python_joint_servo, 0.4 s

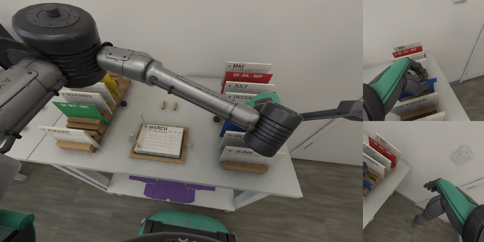R joints 116 105 -84 126 -93 76 -158, 404 -404 258, 1 1 -100, 100 0 1, 96, tips 15 -12 123, 21 106 124, 4 106 125, -13 107 122, -28 104 102. L joints 102 5 -102 113 34 -78 132, 414 -193 138, 17 -47 -87, -98 -8 -15, 14, tips 15 -32 125, 24 -61 125, 6 -61 126, -10 -41 66, -21 -39 60. Torso joints 224. Base. Head 8 45. Camera 143 11 465, 59 10 -80, 14 -99 -2
right.servo_j([2.020, 1.838, -1.463, 2.199, -1.623, 1.322, -2.766])
right.gripper.move(0.096)
right.move_thumb(0.015, -0.012, 0.123)
right.move_index(0.021, 0.106, 0.124)
right.move_middle(0.004, 0.106, 0.125)
right.move_ring(-0.013, 0.107, 0.122)
right.move_little(-0.028, 0.104, 0.102)
left.servo_j([1.774, 0.091, -1.774, 1.971, 0.593, -1.358, 2.306])
left.gripper.move(0.014)
left.move_thumb(0.015, -0.032, 0.125)
left.move_index(0.024, -0.061, 0.125)
left.move_middle(0.006, -0.061, 0.126)
left.move_ring(-0.010, -0.041, 0.066)
left.move_little(-0.021, -0.039, 0.060)
torso.move(0.224)
base.move(0.000, 0.000, 0.000)
head.move(0.139, 0.785)

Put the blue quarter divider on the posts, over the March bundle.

left.servo_j([1.747, 0.081, -1.800, 1.959, 0.552, -1.356, 2.324])
head.move(0.140, 0.784)
